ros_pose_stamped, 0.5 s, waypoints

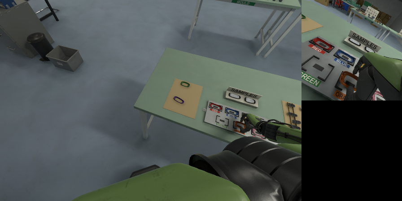R 242 -608 24, 7 11 -99, 76 -64 -2, 22, tips 16 21 107, 17 72 108, 7 44 65, -10 42 58. Base. Camera 116 -21 747, 52 -16 -84, -29 -96 0
pose: {position: {x: 0.2420, y: -0.6077, z: 0.0235}, orientation: {x: -0.905, y: -0.420, z: -0.054, w: 0.036}}
gripper: {position: 0.0217}
thumb: {thumb_x: 0.0164, thumb_y: 0.0212, thumb_z: 0.1067}
index: {index_x: 0.0172, index_y: 0.0716, index_z: 0.1078}
middle: {middle_x: 0.0065, middle_y: 0.0443, middle_z: 0.0653}
ring: {ring_x: -0.0100, ring_y: 0.0423, ring_z: 0.0581}
base: {forward: 0.0000, left: 0.0000, turn_left: 0.000}

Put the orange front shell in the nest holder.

pose: {position: {x: 0.2405, y: -0.6082, z: 0.0213}, orientation: {x: -0.906, y: -0.420, z: -0.051, w: 0.034}}
gripper: {position: 0.0177}
thumb: {thumb_x: 0.0163, thumb_y: 0.0232, thumb_z: 0.1057}
index: {index_x: 0.0170, index_y: 0.0676, index_z: 0.1067}
middle: {middle_x: 0.0065, middle_y: 0.0442, middle_z: 0.0670}
ring: {ring_x: -0.0100, ring_y: 0.0413, ring_z: 0.0596}
